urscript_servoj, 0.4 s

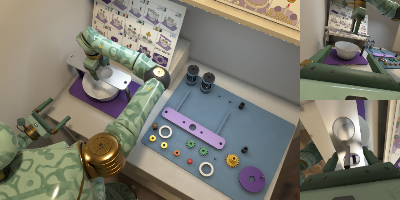R joints 80 50 -73 98 -140 120 -38, 490 -281 1026, 0 -1 -100, 68 -73 1, 75. L joints -4 3 -26 110 88 -42 116, 391 -64 979, 48 -88 4, -88 -48 -1, 110. Torso joints 375. Base. Camera -190 -333 2025, 43 -9 -90, -29 -96 -4
servoj([1.4048, 0.8769, -1.2779, 1.7057, -2.4378, 2.0877, -0.6663]) # right
rq_move(81) # right
servoj([-0.0617, 0.0477, -0.4504, 1.9283, 1.5376, -0.7399, 2.0313]) # left
rq_move(0) # left
set_torso([0.375])
set_base([0.000, 0.000, 0.0000])

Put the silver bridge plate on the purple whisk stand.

servoj([1.3726, 0.8782, -1.2705, 1.7057, -2.4391, 2.0516, -0.6503]) # right
rq_move(105) # right
servoj([-0.0625, 0.0482, -0.4504, 1.9289, 1.5385, -0.7398, 2.0304]) # left
set_base([0.000, 0.000, 0.0004])
